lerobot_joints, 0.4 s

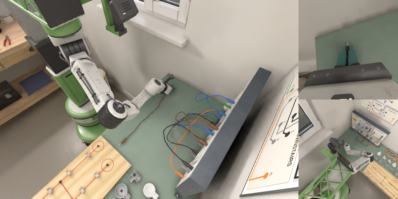R joints 20 78 -132 116 -2 -26 -104, 670 379 891, 14 76 -64, 98 -18 0, 10. Torso joints 466. Base. Camera 994 -226 1691, -39 43 -81, 76 65 -2
{"j1.pos": 20.2, "j2.pos": 78.4, "j3.pos": -131.5, "j4.pos": 115.9, "j5.pos": -1.5, "j6.pos": -25.8, "j7.pos": -103.9, "grip.pos": 11, "t1.pos": 466.2, "forward.pos": 0.0, "left.pos": 0.0, "turn_left.pos": 0.0}

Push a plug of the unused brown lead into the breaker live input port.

{"j1.pos": 23.4, "j2.pos": 89.9, "j3.pos": -124.9, "j4.pos": 132.1, "j5.pos": 7.1, "j6.pos": -44.0, "j7.pos": -93.9, "grip.pos": 0, "t1.pos": 466.0, "forward.pos": 0.0, "left.pos": 0.0, "turn_left.pos": 0.0}
